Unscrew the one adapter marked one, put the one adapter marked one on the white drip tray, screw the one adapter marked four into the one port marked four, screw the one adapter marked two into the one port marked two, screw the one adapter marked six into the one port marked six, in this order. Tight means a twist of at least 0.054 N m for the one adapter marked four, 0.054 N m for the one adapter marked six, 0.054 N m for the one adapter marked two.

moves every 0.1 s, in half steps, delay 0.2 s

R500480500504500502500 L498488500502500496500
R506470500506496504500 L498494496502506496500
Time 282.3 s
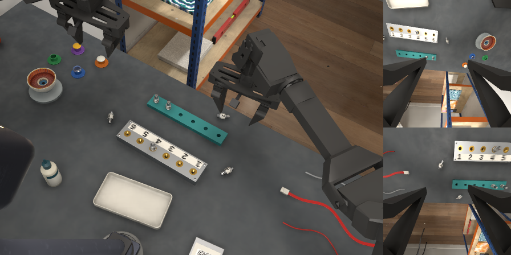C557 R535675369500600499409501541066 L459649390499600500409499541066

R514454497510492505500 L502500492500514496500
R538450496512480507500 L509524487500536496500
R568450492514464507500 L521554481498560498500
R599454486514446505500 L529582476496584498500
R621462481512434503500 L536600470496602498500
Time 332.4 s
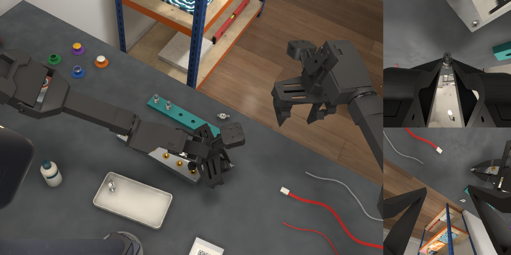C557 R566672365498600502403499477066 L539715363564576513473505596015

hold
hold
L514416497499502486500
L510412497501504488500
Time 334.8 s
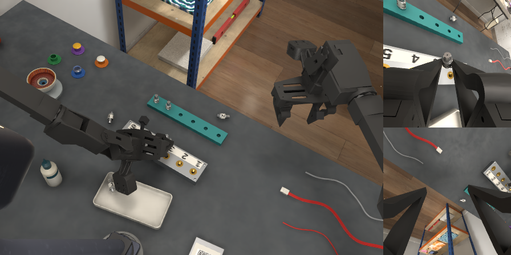C557 R566672365498600502403499477066 L499707374564564541576451458015

L457496511557560523500
L468514508547550521500
L482522505537538516500
L492518502527528510500
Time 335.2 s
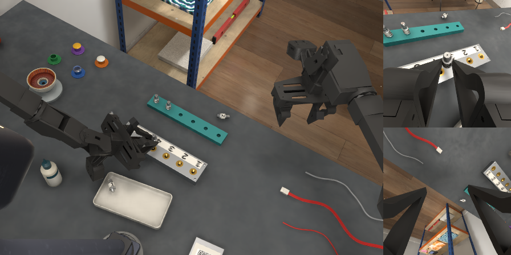C557 R566672365498600502403499477066 L490708375568562539559485421015

L496516502518518507500
L498514502510512503500
L498508502506508502500
hold
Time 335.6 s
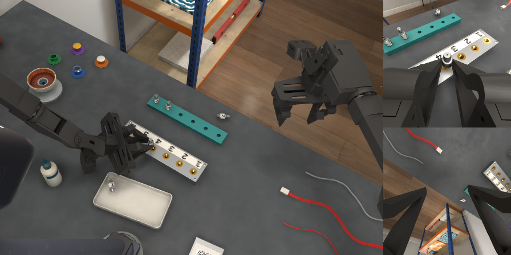C557 R566672365498600502403499477066 L489711375570561537547500412015

hold
hold
hold
L504496504
L508494504500498498500
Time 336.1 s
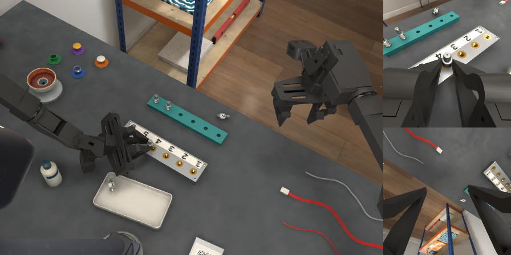C557 R566672365498600502403499477066 L489712375571560536545502410015

L512494505
L516494505
L518494507
L516496507502500496500
L514498505
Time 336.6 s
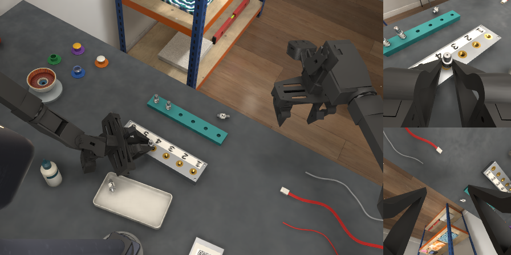C557 R566672365498600502403499477066 L489712376570561537545502411015

L512498503
L512496503
L510494503
hold
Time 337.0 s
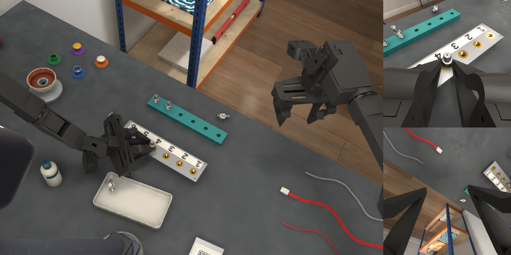C557 R566672365498600502403499477066 L490714376571561537545502411015

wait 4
L508480504500498494500
L506472502
L502484504500498498500
L500494504
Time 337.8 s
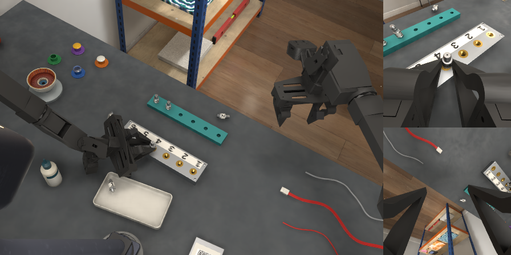C557 R566672365498600502403499477066 L490714376571561537545502411015

L502498504500500498500
hold
L500500504502500500500
hold
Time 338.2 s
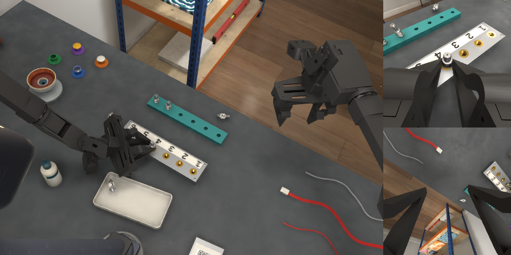C557 R566672365498600502403499477066 L490714376570561537545502411015

hold
hold
hold
L500498502500498500510
L500498502500498500514
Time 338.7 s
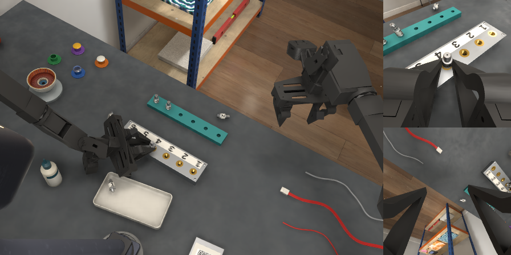C557 R566672365498600502403499477066 L490715376570561537545502411015

L504494498500496500500
L508488496502494500500
L510486495500486502500
L508484498498478504500
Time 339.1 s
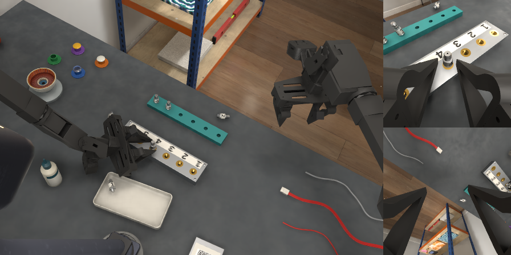C557 R566672365498600502403499477066 L489715377569562538546502411029

L506488498495474510500
L504490496491470515500
L504494496485472517500
L502494496479472519500
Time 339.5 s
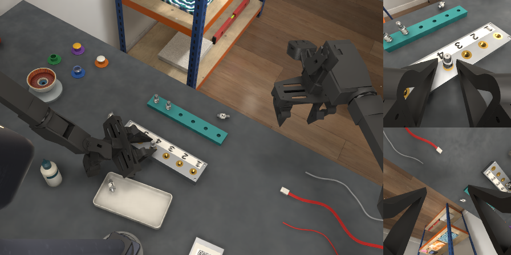C557 R566672365498600502403499477066 L489715377563564543553505416029

L504496494473476520500
L504494494469474522500
L506494492465468522500
L505492490463460524500
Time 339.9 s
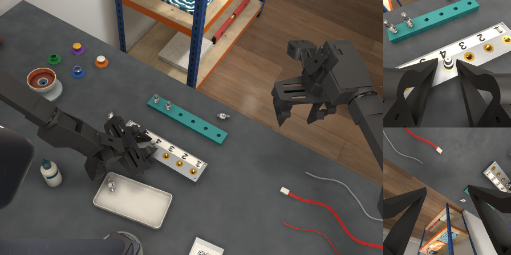C557 R566672365498600502403499477066 L488715376549575545563505423029

L507490488458454527500
L507488486450450529500
L509486487440442530500
L513486487433436526500
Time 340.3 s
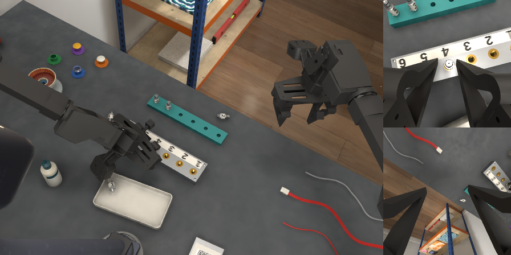C557 R566672365498600502403499477066 L488716375532586539574503432029

L515484489435424520500
L515482491443414514500
L514482493458404509500
L512484495472398506500
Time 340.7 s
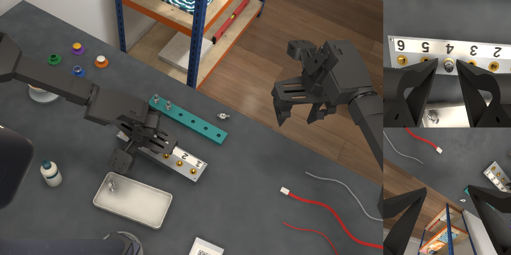C557 R566672365498600502403499477066 L488715372506599513593500462029

L512486499486396503500
L510488501494400502500
L510488501498420502500
L508488502500442500500
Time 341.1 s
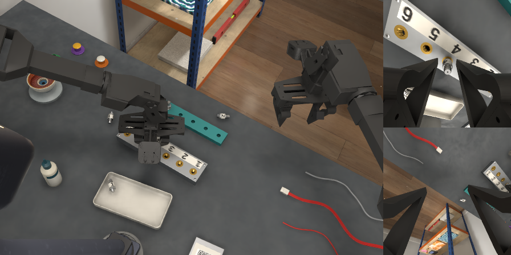C557 R566672365498600502403499477066 L489714371499600496600502508029

L508488502500468498500
hold
hold
hold
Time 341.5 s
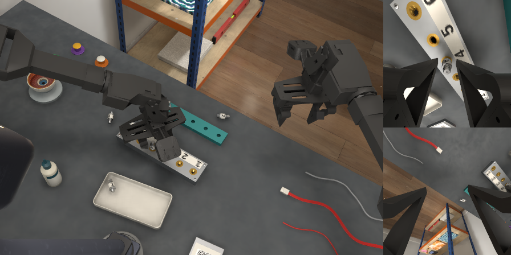C557 R566672365498600502403499477066 L489714371498600494586504551029

hold
L508488502500498496482
hold
hold
hold
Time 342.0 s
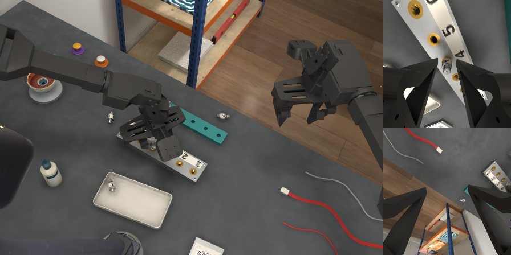C557 R566672365498600502403499477066 L489714371498600494585504552025

hold
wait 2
L508488502500498496490
hold
hold
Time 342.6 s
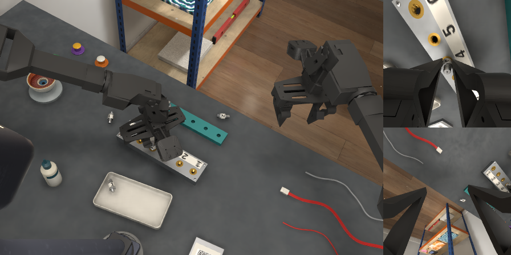C557 R566672365498600502403499477066 L489714371498600494585505552015

L510490501500520494500
L510490501500558492500
L510490501499594490500
L510492501499616490500
